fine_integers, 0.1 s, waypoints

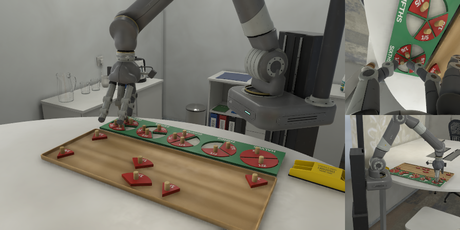R 559 -36 52, 4 5 -100, 50 86 6, 20, tips 0 -23 176, 30 121 160, 0 20 178, -30 122 160. Base. Camera 666 904 393, -26 -90 -35, -96 27 1
55852,-3645,5168,8067,30103,893,1974,0,-2264,17602,3034,12095,16040,0,2040,17830,-3034,12160,15986,0,0,0

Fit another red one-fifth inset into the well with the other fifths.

59729,-440,7022,9923,29564,895,2013,0,-2299,17594,3034,12464,15665,0,2055,17825,-3034,12470,15776,7,2,3
